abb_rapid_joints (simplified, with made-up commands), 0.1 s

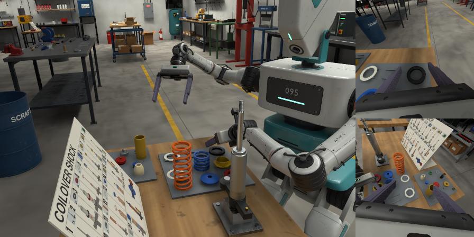R joints -64 63 96 115 -62 84 -32, 341 -449 985, 58 42 -70, 58 -81 0, 128. L joints 63 -8 -96 102 -125 39 10, 185 -313 783, -19 -79 -58, -97 24 0, 91. Torso joints 238. Base. Camera 984 512 1357, -54 -76 -37, -81 59 -4
T_ROB_R: MoveAbsJ [-63.9,62.8,96.1,115.0,-62.2,83.8,-31.8], v10, fine, tool0;
T_ROB_R: g_MoveTo 128.0;
T_ROB_L: MoveAbsJ [63.5,-7.8,-95.9,101.8,-124.5,39.3,10.1], v10, fine, tool0;
T_ROB_L: g_MoveTo 90.9;
Set_torso [237.5];
Set_base [0.0,0.0,0.0];

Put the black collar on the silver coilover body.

T_ROB_L: MoveAbsJ [61.5,-7.6,-97.5,100.2,-125.7,37.6,8.9], v150, fine, tool0;
Set_base [-0.2,-0.1,0.0];
